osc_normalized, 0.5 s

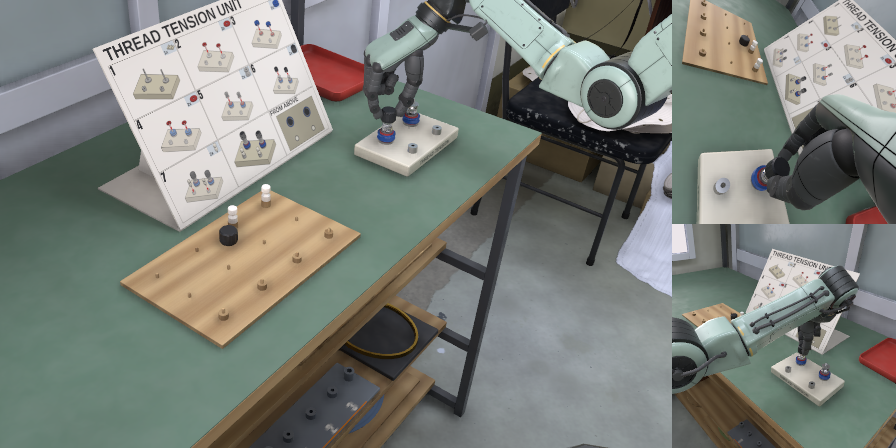R 673 2 92, 0 0 -100, 57 82 0, 9, tips 19 36 149, 21 77 150, 8 52 87, -13 49 77. Camera 4 1029 721, 48 -64 -59, -77 -63 6

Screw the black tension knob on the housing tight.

[-0.004, 0.001, -0.002, 0.002, 0.003, -0.467, 1.00, 0.000, 0.012, -0.006, 0.003, -0.020, -0.005, 0.001, 0.001, -0.035, 0.000, 0.004, -0.024]
